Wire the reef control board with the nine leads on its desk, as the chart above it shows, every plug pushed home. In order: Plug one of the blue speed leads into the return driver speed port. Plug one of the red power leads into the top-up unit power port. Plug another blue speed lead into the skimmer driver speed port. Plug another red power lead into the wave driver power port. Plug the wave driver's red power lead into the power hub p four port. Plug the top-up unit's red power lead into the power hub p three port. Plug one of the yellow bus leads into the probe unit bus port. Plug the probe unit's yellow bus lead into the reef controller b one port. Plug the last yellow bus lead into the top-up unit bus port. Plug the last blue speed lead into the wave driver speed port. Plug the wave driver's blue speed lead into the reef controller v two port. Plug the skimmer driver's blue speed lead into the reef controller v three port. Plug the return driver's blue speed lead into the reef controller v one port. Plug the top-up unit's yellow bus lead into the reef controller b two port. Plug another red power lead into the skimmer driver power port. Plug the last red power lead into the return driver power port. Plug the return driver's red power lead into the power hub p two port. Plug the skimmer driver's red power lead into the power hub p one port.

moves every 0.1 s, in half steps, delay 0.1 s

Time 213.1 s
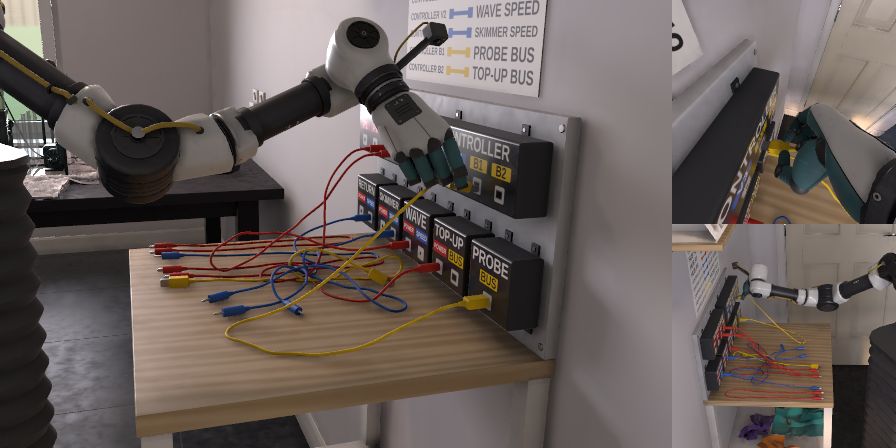C515 R539544461547587511521501402003t515534606i518559608m506545563r490543556l478542551e441534455

hold
R498504501
R489502498
R482506493
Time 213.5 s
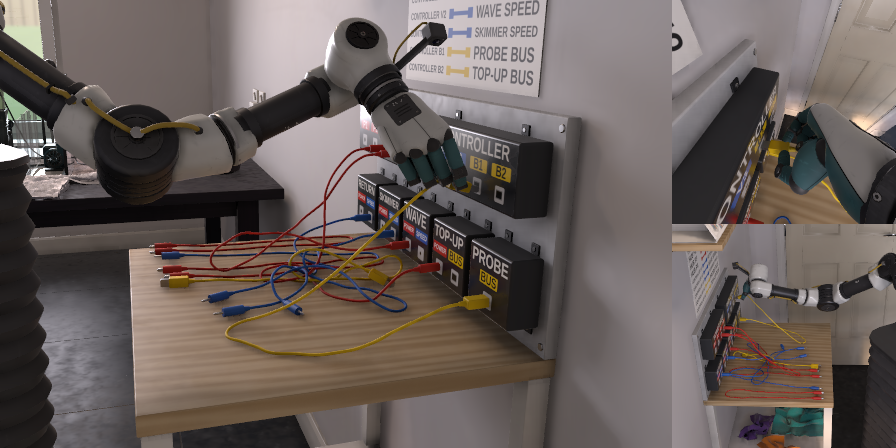C515 R539544461548587512521501402003t515534606i518559608m506545563r490543556l478542551e441534454

R481506494
R484500495
Rt502519488i504481487
hold
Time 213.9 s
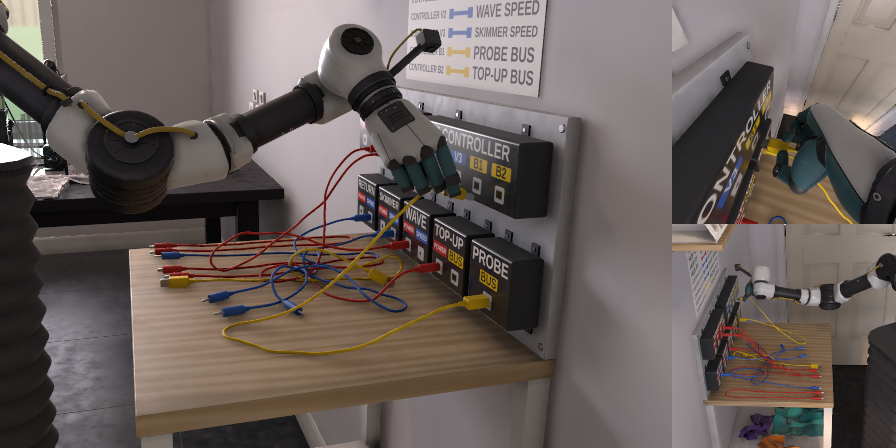C515 R537546460547587512522501402003t517533606i518559608m506545563r490543556l478542551e439535449

hold
R498498501
hold
hold
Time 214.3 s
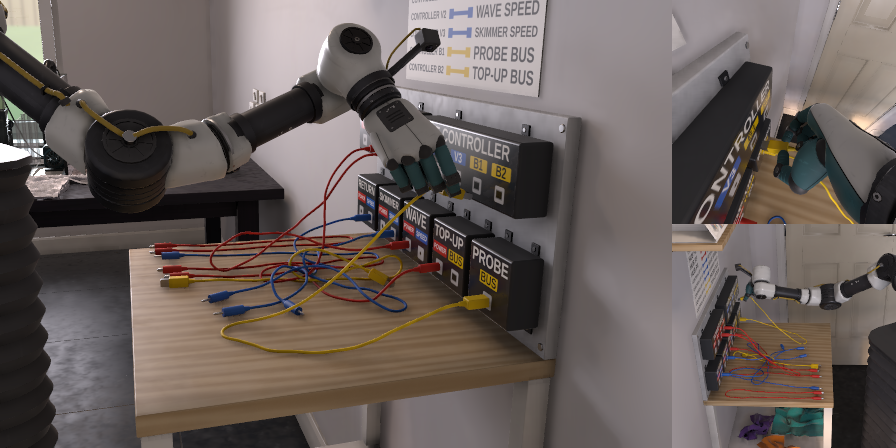C515 R537546460547587512522501402003t516534606i519559609m506545563r490543556l478542551e439535449

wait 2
R498488504492510499500
R500480510485518496500
R502482513488514497500
R503490508
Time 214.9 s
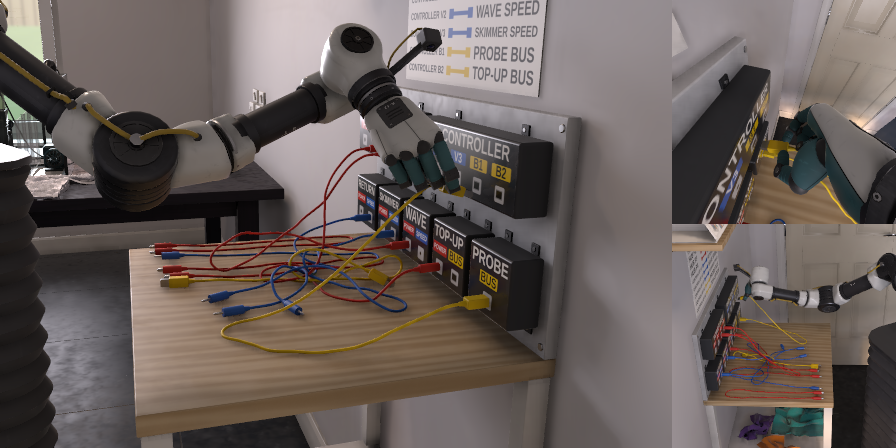C515 R537545460548587505516497401003t516533606i519559609m506545563r490543556l478542551e440536455

R506494501
R506496501
R505494504
R502492503499500498500
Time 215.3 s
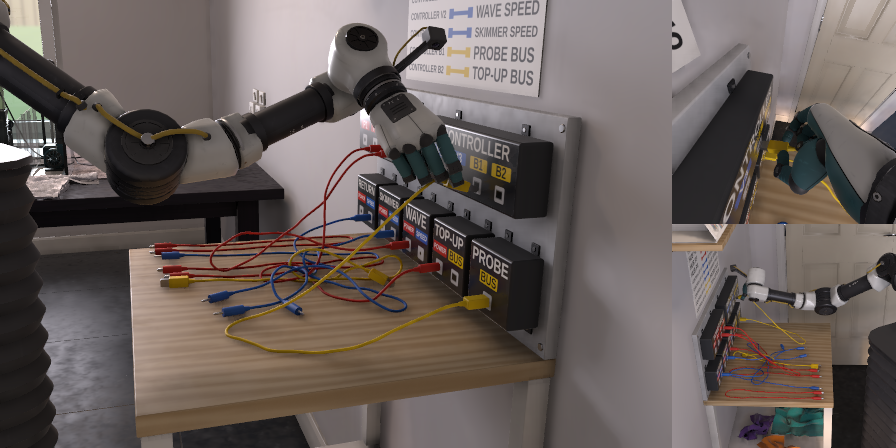C515 R539544461549587501513494401003t516533607i519559609m506545563r490543556l478542551e441535460

R505492504
R507496502
hold
hold
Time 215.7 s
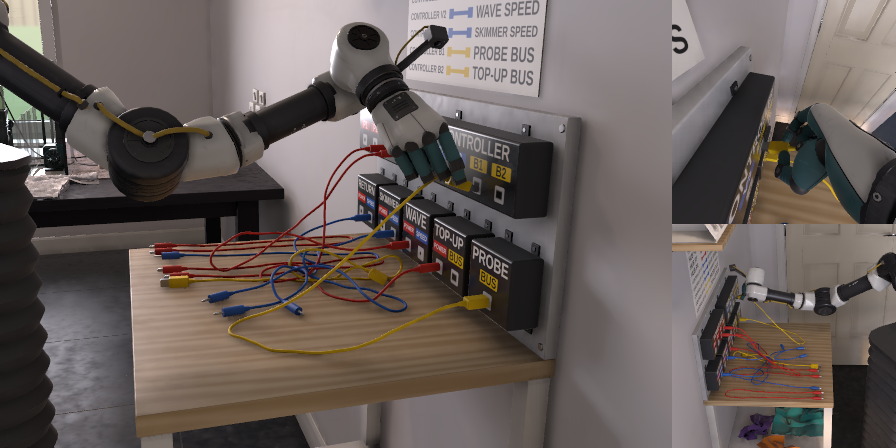C515 R539543461549587501513493401003t515534606i519559609m506545563r490543556l478542551e442535461

hold
R494500499
R488502497
R482508493
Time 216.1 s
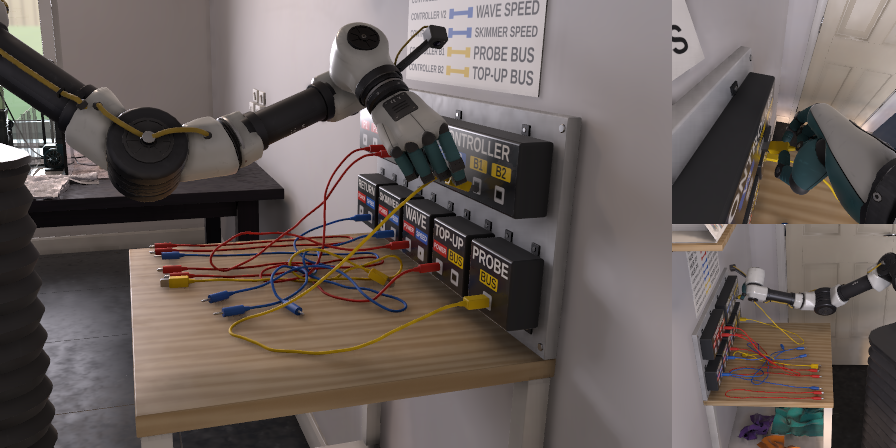C515 R539544461550587501513494401003t515534606i519559609m506545563r490543556l478542551e442535461

R481508491
R485504493
hold
hold
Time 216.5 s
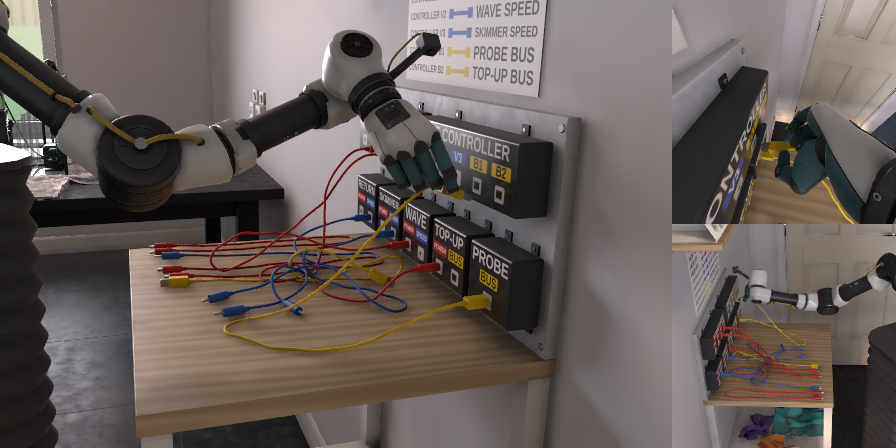C515 R537546460550587501513493401003t515534606i519559609m506545563r490543556l478542551e440537457

hold
R503490500504492502500
R506484501510486503500
R507482500507488502500
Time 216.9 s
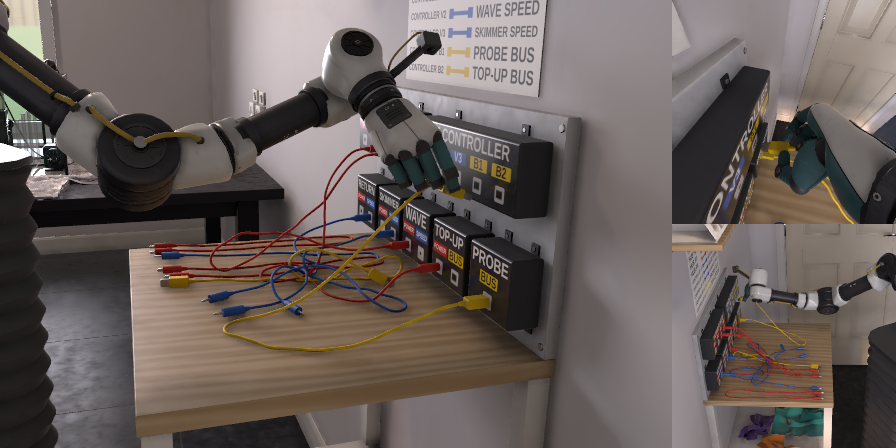C515 R537545460549587504516495401003t515534606i519559609m506545563r490543556l478542551e440536456

R505488504
R506492505
R506494505
R505494504
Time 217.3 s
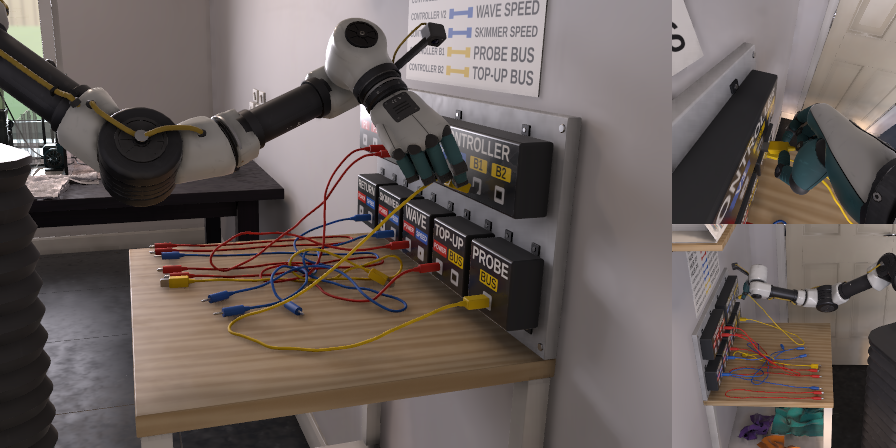C515 R539544461548588508520498402003t515534606i519559609m506545563r490543556l478542551e441534455

R501492504
R501492504
R501492504
R501490504
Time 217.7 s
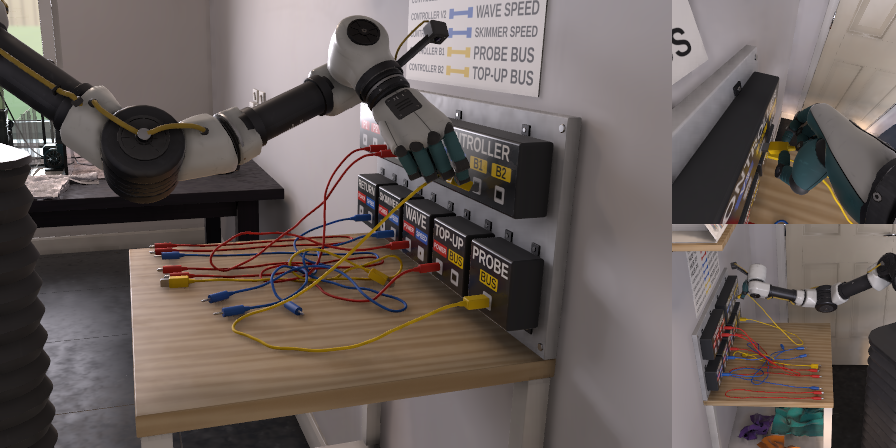C515 R539543461548588508520498402003t515534606i519560609m506545563r490543556l478542551e442534457

R502490506
hold
R502496506
hold
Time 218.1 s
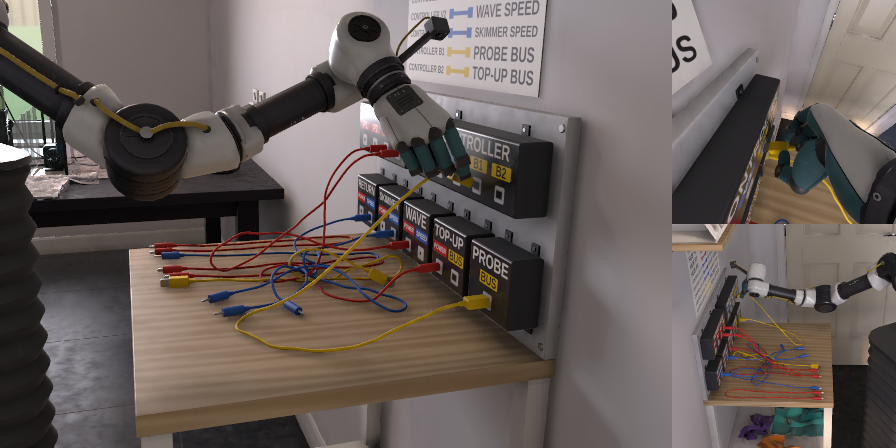C515 R540542461548588507520498402003t515534606i519560610m506545563r490543556l478542551e442533458

hold
hold
R501502502502496499500
R501506502502494499500
R501510502502492499500
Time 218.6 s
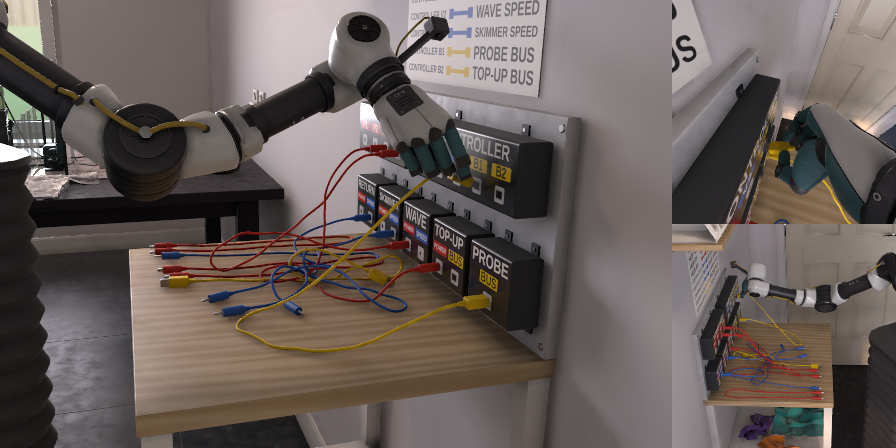C515 R540542461548587508521498402003t515534606i519560609m506545563r490543556l478542551e442533457

R502512503500492500500
R502512503500492500500
R502512503500492500500
R502510503501492502500
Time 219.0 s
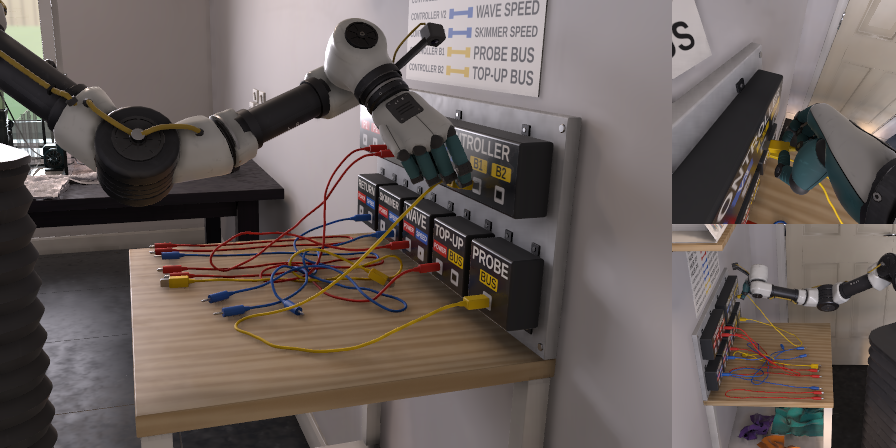C515 R540544461548587511526498403003t515534606i519560609m506545563r490543556l478542551e441534454

R501508504501492502500
hold
R501502504
hold
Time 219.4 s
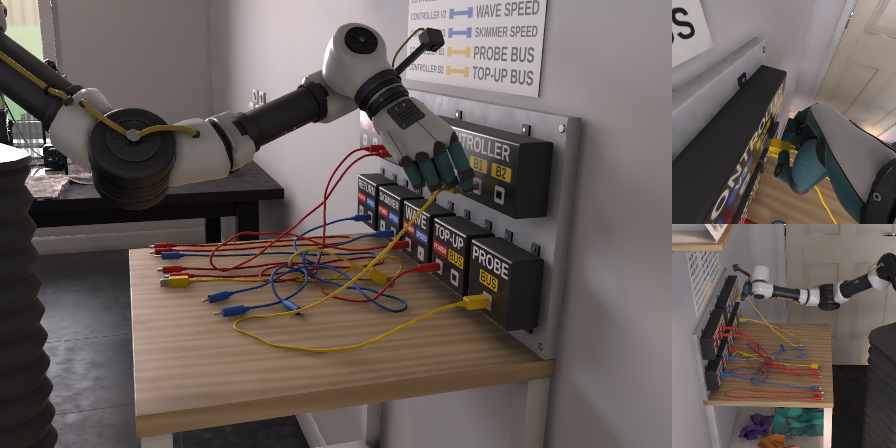C515 R540546461547587513529499404003t515534606i519560609m506545563r490543556l478542551e440534451

hold
hold
R503498508
R507500512t505523485i505476480
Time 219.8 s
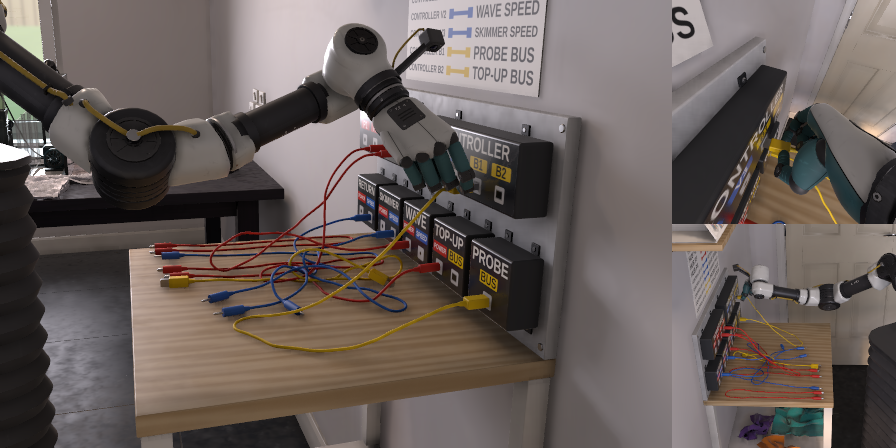C515 R540546461547587513529499404003t515534606i519560609m506545563r490543556l478542551e440534451

R512500513t505524484i505475479
R514500512
R517498513
R519498513
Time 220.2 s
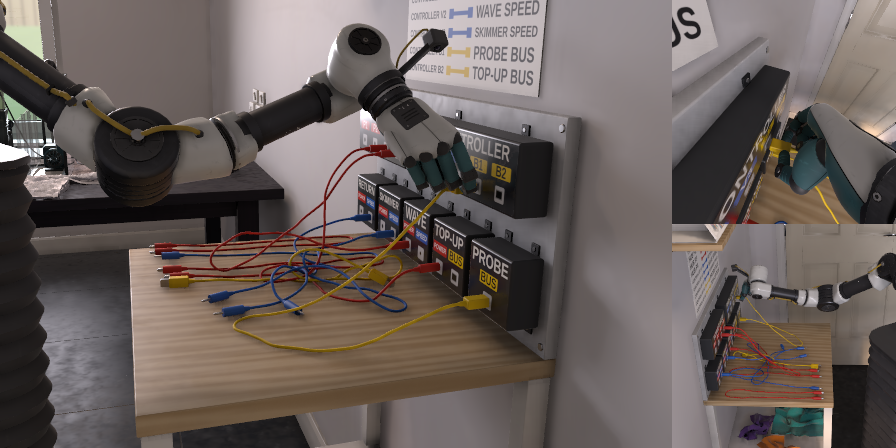C515 R541546462546588513529499404003t515534606i518560609m506545563r490543556l478542551e441534454

R518498514
hold
hold
R509500509
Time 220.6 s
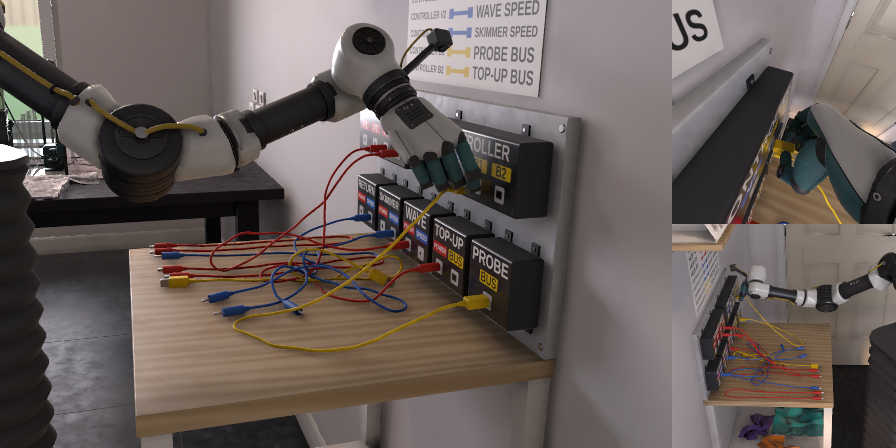C515 R543546462546588513529499404003t512534606i518560609m506545563r490543556l478542551e442534457

R502500506
R495502504
R495502504
hold
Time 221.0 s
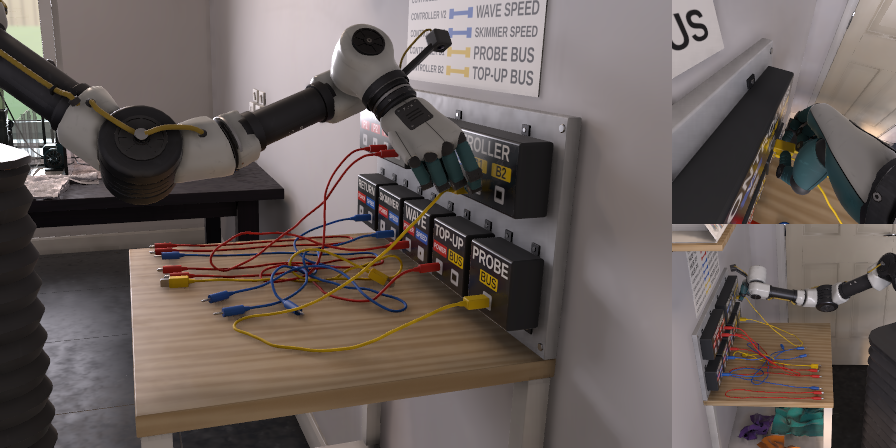C515 R543546462547587513529499404003t513534606i519560609m506545563r490543556l478542551e441534455

hold
R500498507500504500500
R504494509500506500500
R510494510500506500500
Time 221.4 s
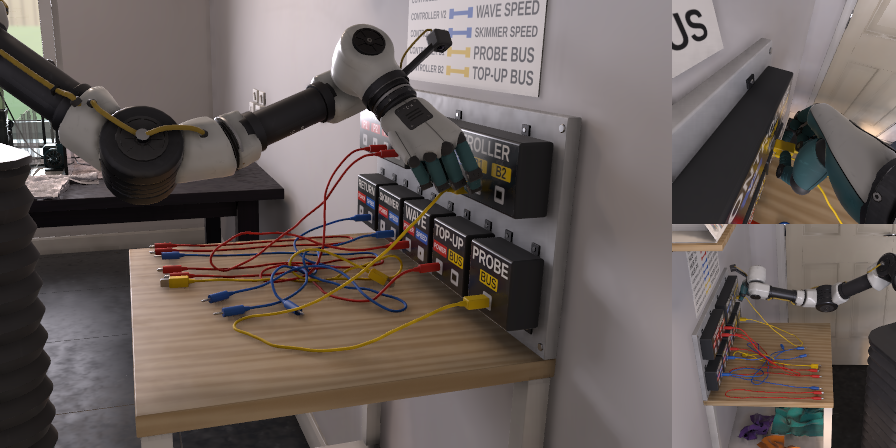C515 R543546462547587513528499404003t513534606i519560609m506545563r490543556l478542551e441534455

R514494512
R518496511
R521496512
hold
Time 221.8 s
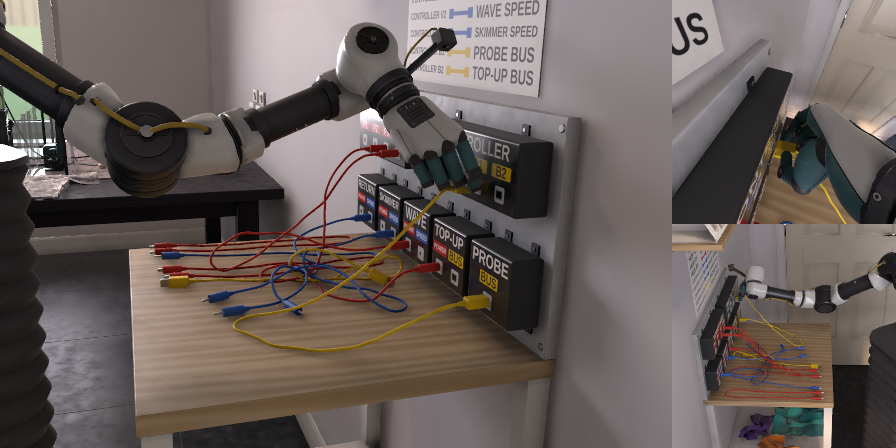C515 R543545462547588511525499403003t511534606i518560609m506545563r490543556l478542551e442533460

R515496511
hold
hold
R502498506
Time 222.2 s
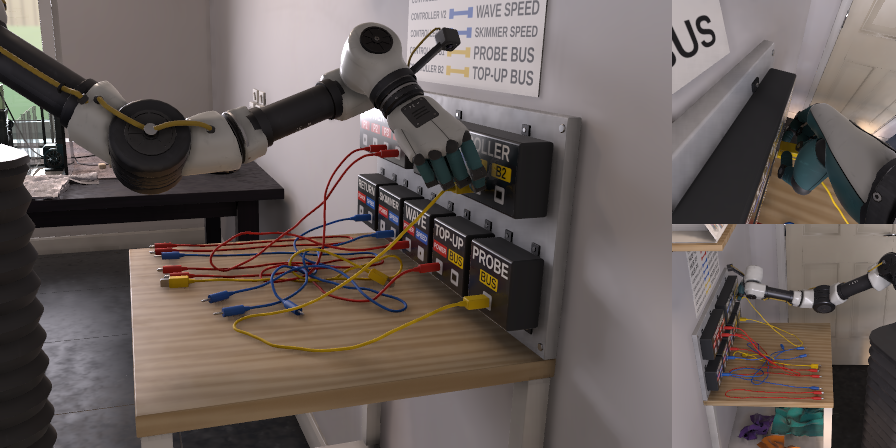C515 R545545463547588511525499403003t511535606i518560609m506545563r490543556l478542551e443533461

R495500504
R494500502
hold
hold
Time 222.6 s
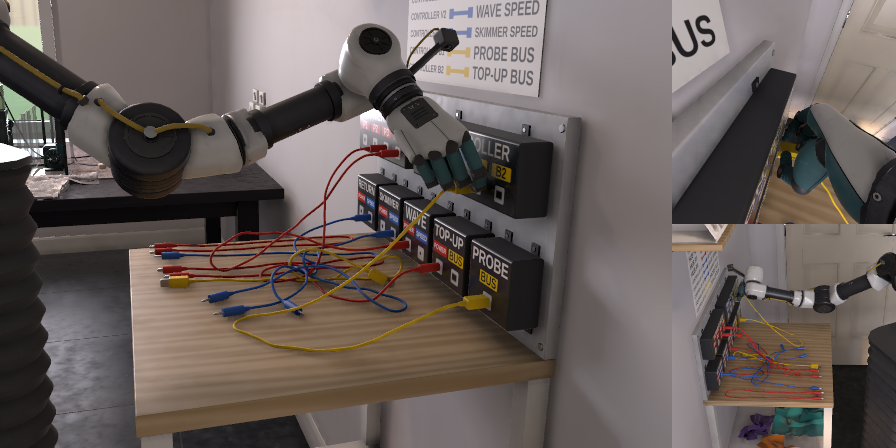C515 R545545463547587511525499403003t512534606i519560609m506545563r490543556l478542551e443533459

Rt506519489i503479486
Rt502507497i501492496
Rt500499500i500501500
Rt499496501i499503500
Rt499494501i499505500
Rt500496500
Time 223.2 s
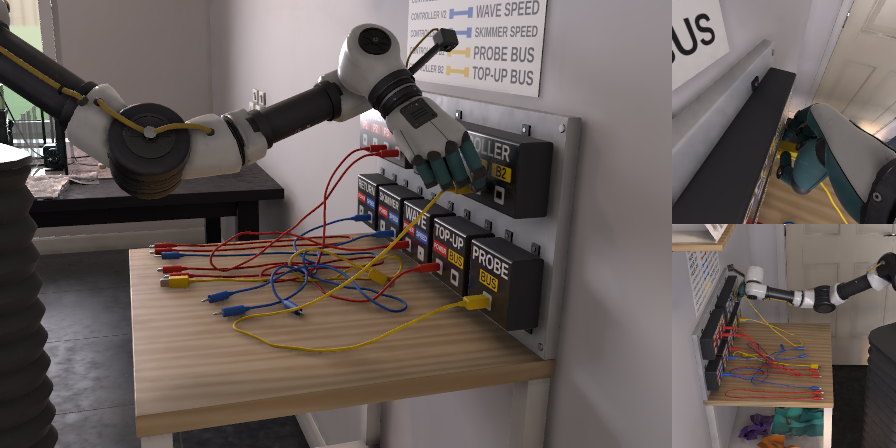C515 R544546463547587511526499403005t512533606i519562609m506545563r490543556l478542551e442533459

Rt501499499i500503499m500500501
Rt503500499i500501499m500499505r500500503l500500503
Rt504500500m500500506r500498506l501498505
R492496496500498500500i499499499m500500506r500499504l500499503
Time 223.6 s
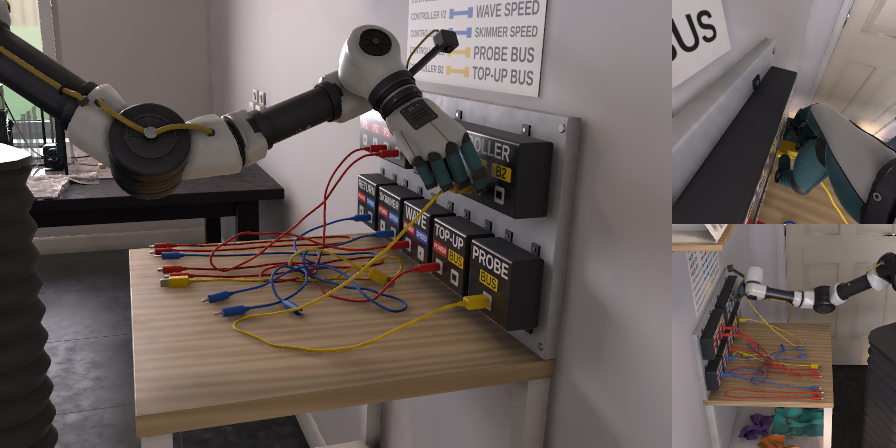C515 R544546463547588511526499403011t513529606i518566609m506544565r490543557l478542552e442533459

R486496495500496500500t502500500m500500506r500497504l500498504
R482496493500496500500t502500500m500500502r500498504l501498503
R482496493503496500500m500500502l501499503
R482496493503496500500m500500502
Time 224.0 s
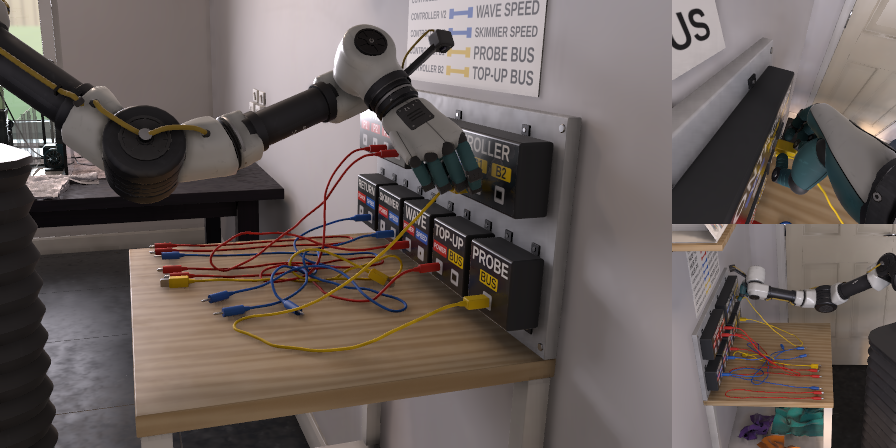C515 R543546463547588512528499404010t517529606i517565608m506544572r490540563l478539557e441534456

R484496495501496502500r500501501l500500501
Rl500500501
hold
Rr500500501
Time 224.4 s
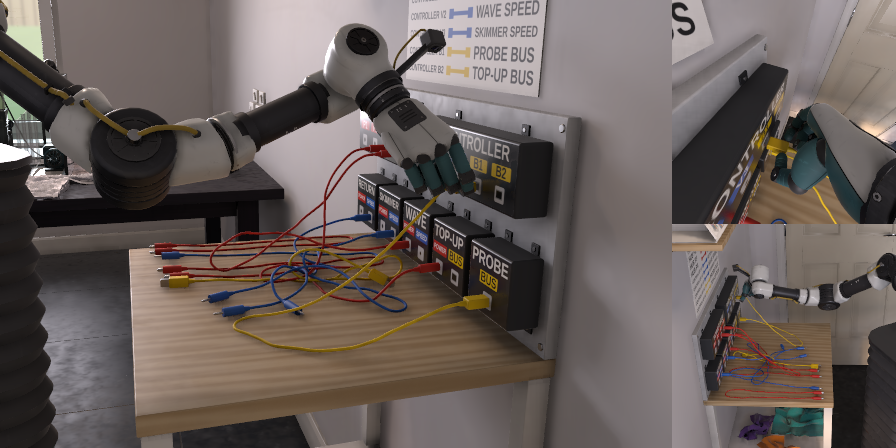C515 R540546461546588514530500405010t517529606i517565608m506544574r490540565l479539559e440534451

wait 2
Rt500505500i501495500
hold
Ri501495500
Rt500499500i500499500
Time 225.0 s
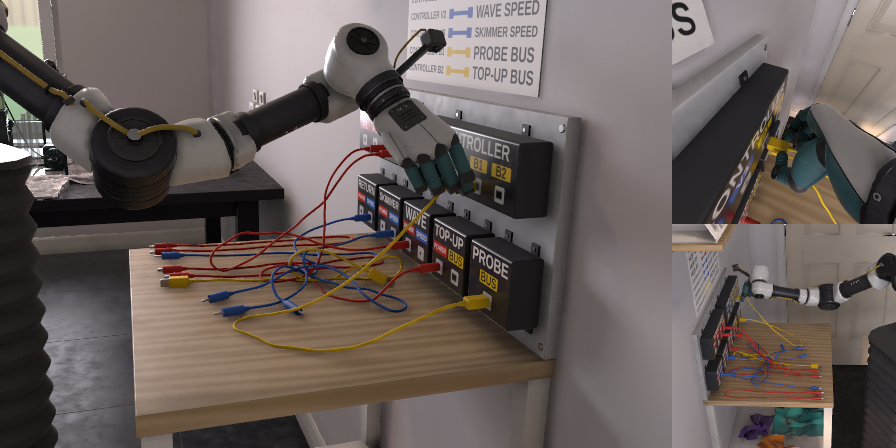C515 R540546462546588514530500405005t517532606i518561608m506544574r490540566l479539560e440534451

Rt501507496i501491495m500500499r500500498l500500499
Rt502517490i503483489m500500497r500500497l501500497
Rt503524485i505478484
Rt503523485m500500497r500500497l501501497
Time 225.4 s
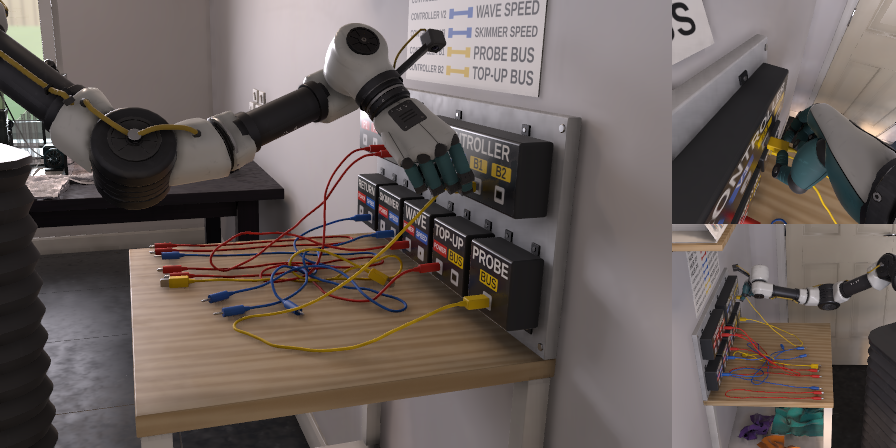C515 R540546462546588514530500405004t518533606i518560608m506544572r490540564l479539558e440534451

Rt503524484i505476483m500500497r500500497
Rm500500497r500500497l500500498
R497496500t503524484m500500497r500500497l500500498
hold
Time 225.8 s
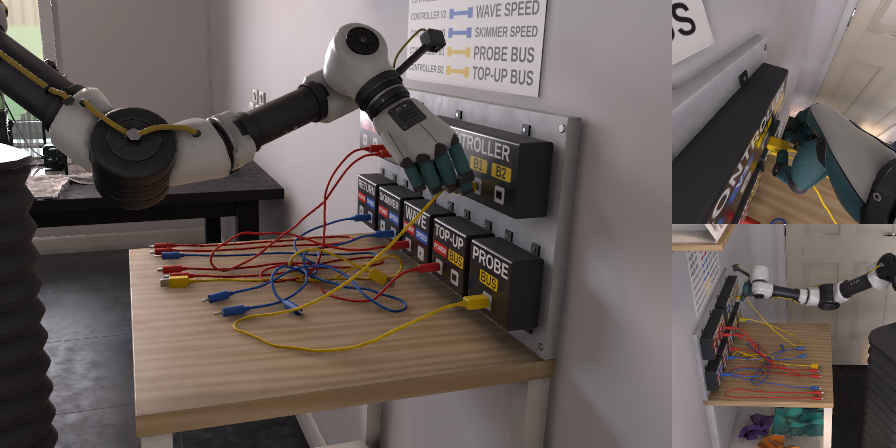C515 R540546462546588514530500405003t518534606i518560608m506544568r490540561l479540555e440534451

Ri506475481m500500497r500501497l500501498
hold
R498496504500504500500m500500497l500501498
R501496509500506500500m500501498r499501499
R505496511
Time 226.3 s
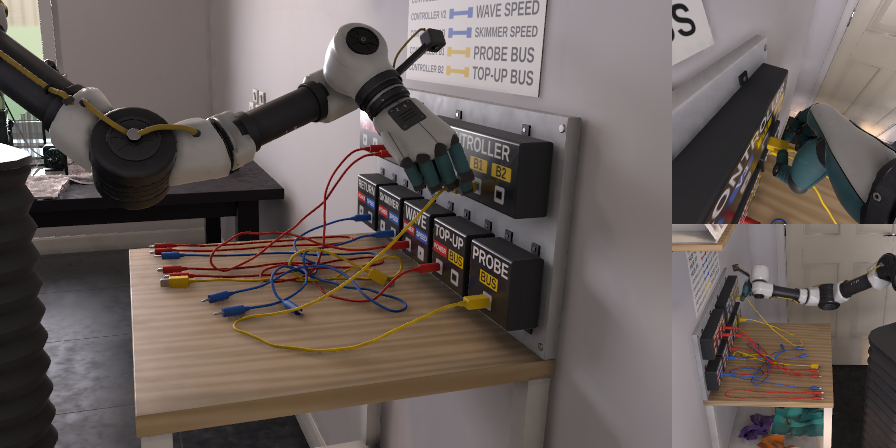C515 R540546462546588514530500405003t517534607i518560608m506544565r491541557l479541552e440534451

R513496511
R518496511r500501499l500501499
R518496511
R515496511500500497500
